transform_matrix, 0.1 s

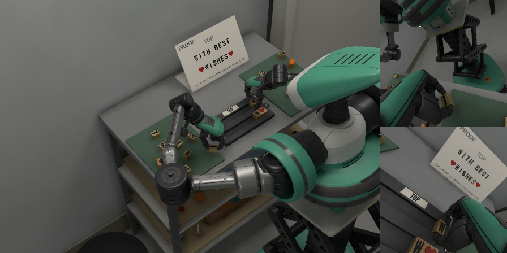R 478 -85 882, -1 1 -100, 100 1 -1, 17, tips 15 24 124, 15 67 126, 7 45 63, -10 42 56, -22 42 51. L 383 188 909, 0 0 -100, 70 71 0, 12, tips 15 -27 124, 15 -65 126, 7 -43 65, -10 -41 57, -21 -40 52. Base. Camera -522 901 2315, 55 -38 -75, -61 -79 -5
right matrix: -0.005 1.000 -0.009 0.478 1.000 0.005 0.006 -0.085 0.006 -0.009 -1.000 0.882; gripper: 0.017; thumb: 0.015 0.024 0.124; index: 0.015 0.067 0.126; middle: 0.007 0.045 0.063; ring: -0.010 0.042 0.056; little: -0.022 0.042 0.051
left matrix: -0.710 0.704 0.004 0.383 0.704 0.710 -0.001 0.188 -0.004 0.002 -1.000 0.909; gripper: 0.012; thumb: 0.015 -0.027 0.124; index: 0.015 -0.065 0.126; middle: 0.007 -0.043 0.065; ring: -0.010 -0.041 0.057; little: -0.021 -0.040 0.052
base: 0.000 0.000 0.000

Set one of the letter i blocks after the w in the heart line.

right matrix: -0.005 1.000 -0.010 0.479 1.000 0.005 0.005 -0.085 0.005 -0.010 -1.000 0.888; gripper: 0.025; thumb: 0.015 0.017 0.124; index: 0.015 0.076 0.126; middle: 0.007 0.044 0.067; ring: -0.010 0.042 0.059; little: -0.021 0.040 0.053
left matrix: -0.653 0.757 0.004 0.387 0.757 0.653 -0.002 0.165 -0.004 0.002 -1.000 0.919; gripper: 0.000; thumb: 0.016 -0.042 0.120; index: 0.017 -0.050 0.121; middle: 0.007 -0.044 0.063; ring: -0.011 -0.042 0.056
